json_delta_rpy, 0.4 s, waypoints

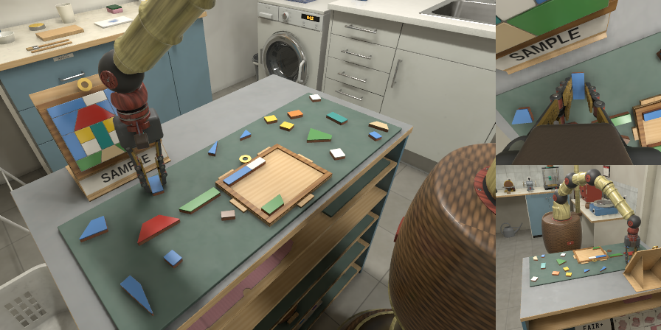R 744 212 36, 0 0 -100, -50 -86 0, 27. Camera 205 543 545, 46 -62 -63, -82 -57 -4

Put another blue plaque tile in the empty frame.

{"arm": {"position": {"x": 0.5, "y": 0.2, "z": 6.2}, "grip": 0.17}}
